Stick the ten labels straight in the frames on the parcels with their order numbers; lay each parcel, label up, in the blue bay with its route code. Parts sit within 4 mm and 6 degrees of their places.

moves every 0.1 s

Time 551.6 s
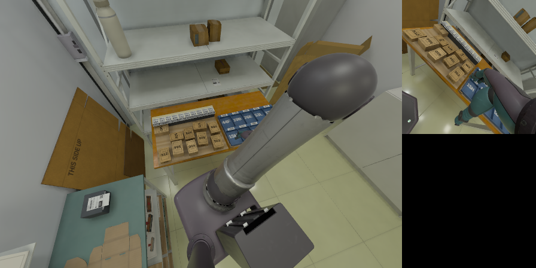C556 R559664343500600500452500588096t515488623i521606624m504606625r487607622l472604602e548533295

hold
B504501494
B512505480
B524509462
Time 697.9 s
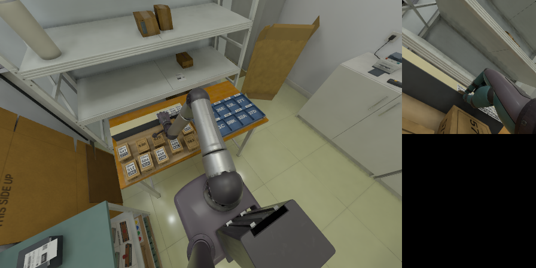C556 R424691416466571562466430563000t515539625i517552626m506544575r490540567l478539560e497598360

R501462501m500500497r500500497l501500498
R503459498t501505498l500500497
R513464491499500500500t500505498m500500497r500500497
R525472482498501500500m500500497r500500497l500500498e521468493
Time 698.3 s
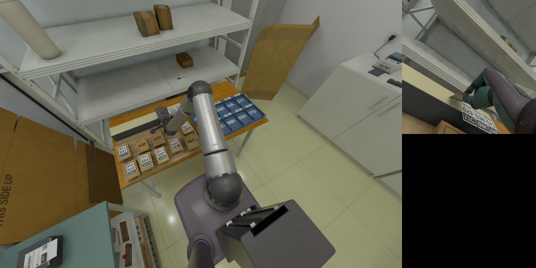C556 R425678416466571562466430563000t515537625i517549625m506544572r490540563l478539557e500586358

R539484471497502500500m500500497r500501498l500501498e526474495
R548493464496503500500
R553499460495503499500
R554501459495503499500
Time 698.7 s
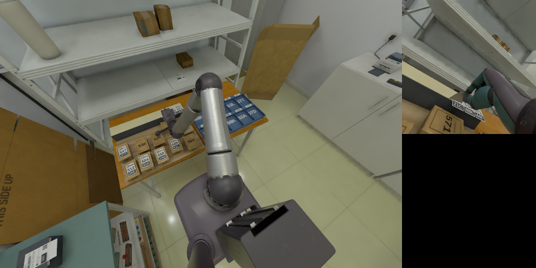C556 R439675405468574559468433566000t515537624i517549625m506544569r490541561l478540555e509578356

R555502458495503499500
R555502458495503500500
R555502458495503500500e528490496
R555503459495503500500e529492497
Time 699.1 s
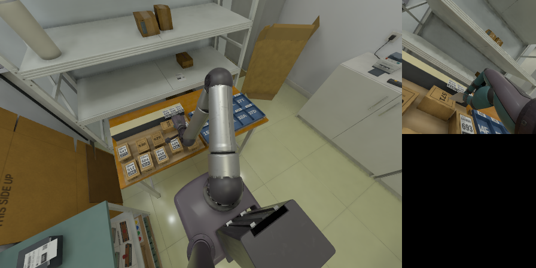C556 R457675391470577556470437571000t515537624i517549625m506544569r490541561l478540555e517573354

R556503459495503499500e529494496
R554504459495503499500t501506499i500499500r500501499e528497497
R549511463495503499500
R540517469496503500500
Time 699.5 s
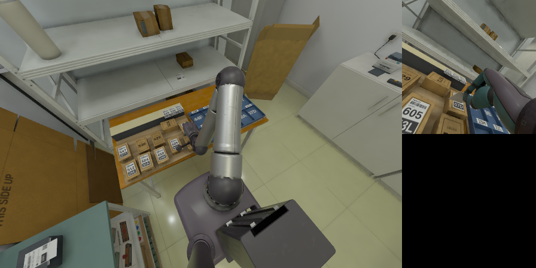C556 R475677378473581553472441576000t515538625i517550625m506544569r490541561l478540555e526572354

R525516480
R512510489
hold
hold
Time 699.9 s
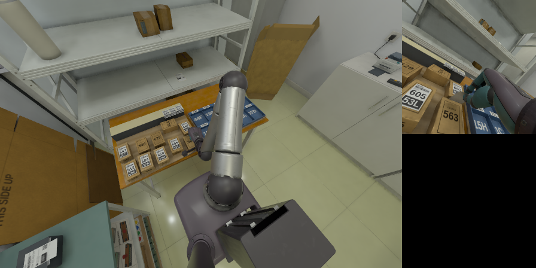C556 R482681373474582551473443577000t515539625i517550625m506544569r490542561l478540555e529577356

hold
hold
R500505499499502501500
R501511498498504502500
R503518492499504502500
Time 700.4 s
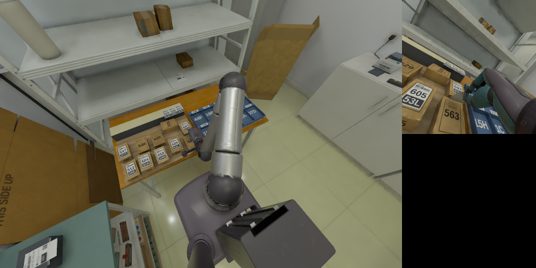C556 R482683373474582551475443579000t515539625i517550625m506544569r490542561l478540555e529579357

R506521487
R507522485
R507521486499501500500
R505519491496500498500
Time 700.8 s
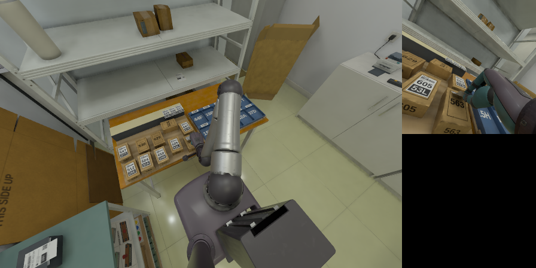C556 R484690368475582551477444579000t515539625i517550625m506544569r490542561l478540555e529589361

R502516495492500496500
R500512500487500493500
R499507503483500491500
R498503505480500490500
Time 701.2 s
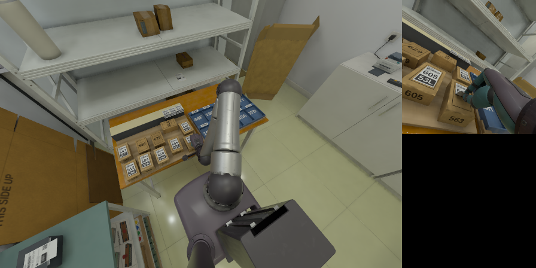C556 R484695368480589540474455586000t515539625i517550625m506544569r490542561l478540555e528585360

R497501505479500490500
R497500506479500490500
R497499505480500490500e488456476
R498499504485500493500
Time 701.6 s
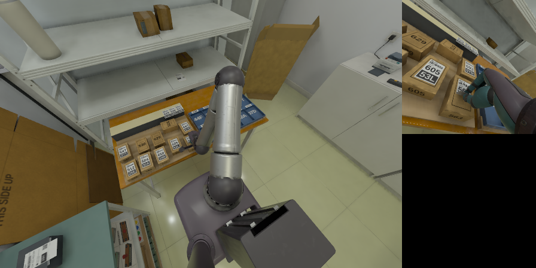C556 R484696369491598518470480593000t515539624i517551625m506544569r490542561l478540555e524569352

hold
hold
R500500499
hold
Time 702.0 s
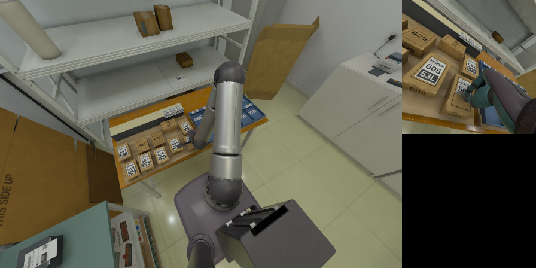C556 R483696369494599511470488595000t515539625i517551625m506544569r490542561l478540555e523565350

hold
R501502500499492499500t501502499i500498499
R501503502499485498500t501500500i500501500
R501504503499485498500t501497500i500502500
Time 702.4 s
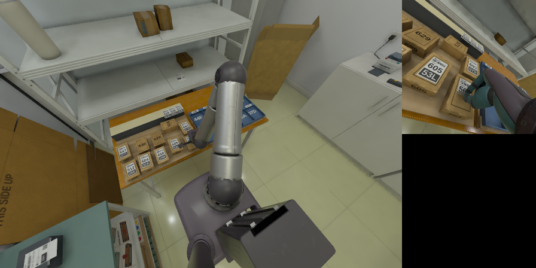C556 R483696369495599510463489592000t515538624i517550625m506544569r490542561l478540555e525564349

R500504503499490498500t500496500i499505501
R500505502499495499500t499491500i498514501m500500501r500500501l500500501
R500504502498498499500t499490500i498516500m500500503r500500502l500499502
R500503501498499499500t499489501i499510499m500500504l501498503
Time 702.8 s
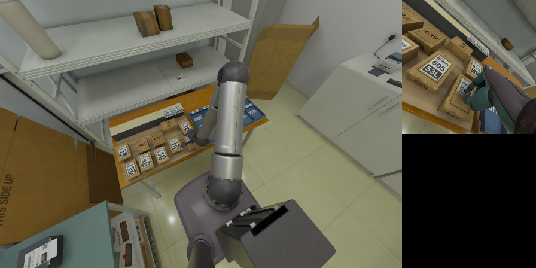C556 R483697370496600508455491589002t516534623i516560626m506544570r490542562l478540556e526564349

R500502501498500499500t499491501i500502499r500500502l501499503
Rt499495501m500500502r500500502
Ri500498500m500500502
R501500500t499501500r500500502l500500501
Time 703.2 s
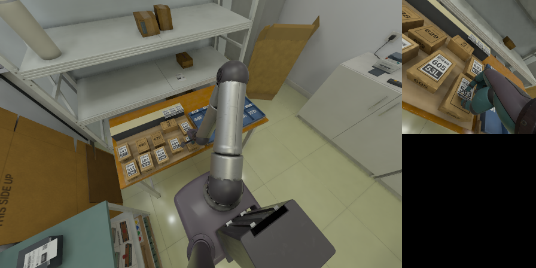C556 R483698371497600506455493589013t515525625i516562625m506543573r490542564l479539559e525564349

Rt499503500r500499501
Rt499504500r500499501
Rr500499501
Rt500504499
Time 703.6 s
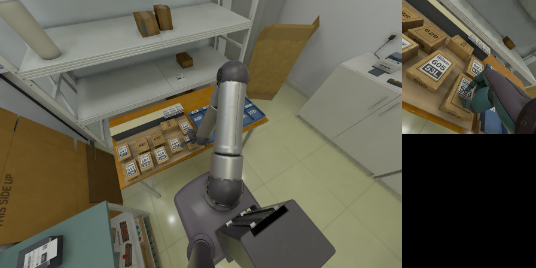C556 R483698371497600506455493589010t514527625i516561625m506544574r490541565l479539559e525564349

Rt498494500i504502500
Rt498489499
Rt497484499i504502500
Rt498486499
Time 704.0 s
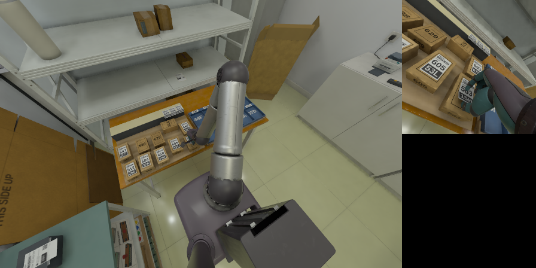C556 R483698371497600506455493589020t513518624i520563625m506544574r490540566l479539559e525564349

Rt499493500
Rt502504501
Rt504516501
Rt504519501
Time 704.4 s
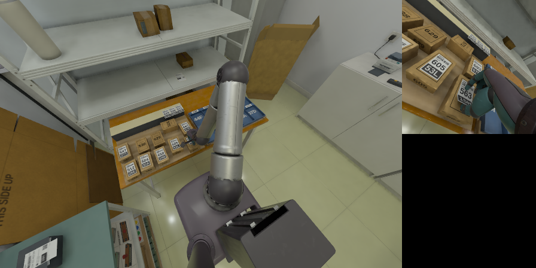C556 R483698371497600506455493589021t513517625i521564625m506544574r490540566l479539559e525564349

Rt504519499
Rt504517498
Rt502508499
Rt500494500
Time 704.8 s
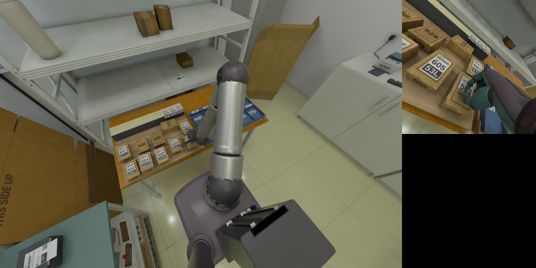C556 R483698371497600506455493589001t517538624i521564625m506544574r490540566l479539559e525564349

Rt497478501
Rt496472500
Rt496473498
Rt497481498
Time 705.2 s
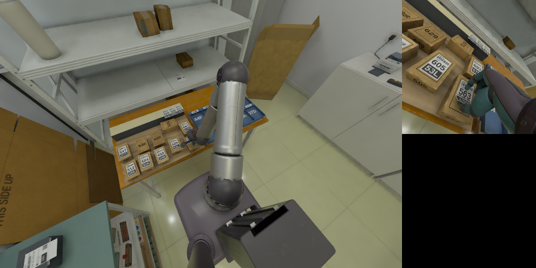C556 R483698371496600506455493589027t514511624i521564625m506544574r490540566l479539559e525564349

R500500500496500498500
R498501503490499495500t499501501
R497501505486499493500
R497503505486499492500
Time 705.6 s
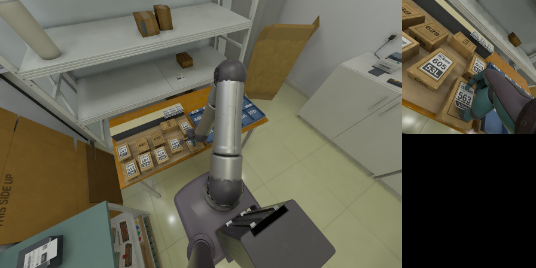C556 R483698371501600497454503589035t512504624i521564625m506544574r490540566l479539559e522561347

R498503502489500494500t500503500
R499504500i501501501
Ri502503502
R501504497498500499500i502505502
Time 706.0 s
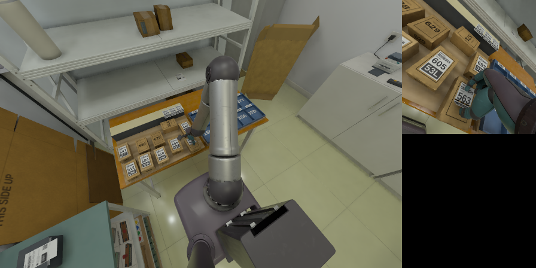C556 R482698372506599489455513588031t512506624i521560625m506544574r490540566l479539559e516559345

Ri502508503
Ri502511503
Ri501513503
Rt497490499i501513502
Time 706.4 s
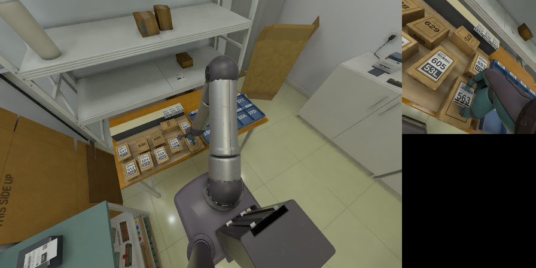C556 R482698372506599488455513588030t513507624i522561625m506544574r490540566l479539559e516559345

Rt496486498i501513501
Rt496485498i501512501
Rt499497500i502513502
Rt500505501
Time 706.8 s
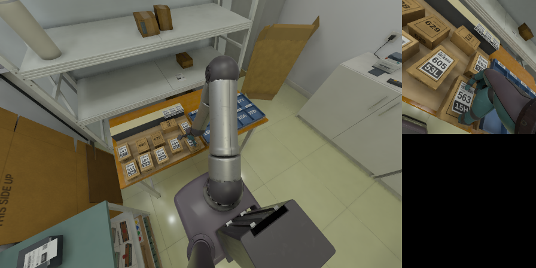C556 R483698372506599488455514588045t509493622i521563624m506544574r490540566l479539559e516559345

Rt501507501i502510503
Rt500505500i501508502
Rt500502500i501505502
Ri501504502
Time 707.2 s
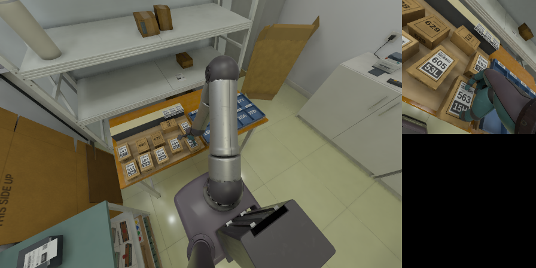C556 R483698372506599488455514588037t509501623i522563624m506544574r490540566l479539559e516559345

Ri500502502
Ri500502502
Ri500503502
Ri500506502
Ri501508502
Ri501511502
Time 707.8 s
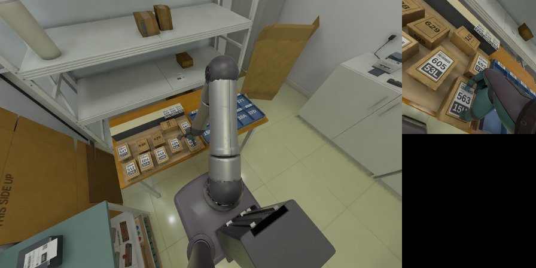C556 R482698372506599488455514588036t509501624i521561625m506544574r490540566l479539559e516559345

R505501491501498500500t506514501i494512500
R511495482503495502500
R512493483507494504500t505513500
R506496494510496506500t501502500i498503500
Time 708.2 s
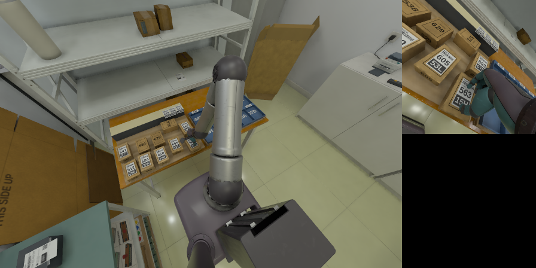C556 R485697368504600493450508586028t515515624i515572625m506544574r490540566l479539559e522558345

R499502504510498506500t501510499i501489498m500500499r500500499l500500499
R496509506t500505500i500500501m499500500r499500500l500500501
R498510504t500505500i500503501m500500501
R499507501i499506501m500500501r500500501l500500501
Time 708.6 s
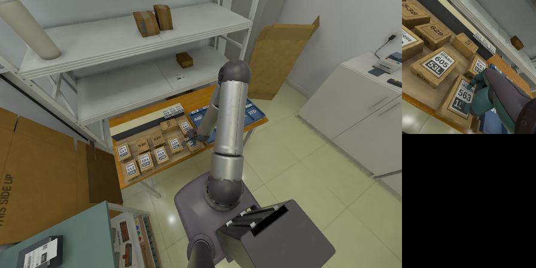C556 R484699370500600500449500586020t515520624i516568625m506543575r490540566l478539560e526563348

R500500499t500501500
R500491499i499506500
R500487500i499506501
R500487499i500503500
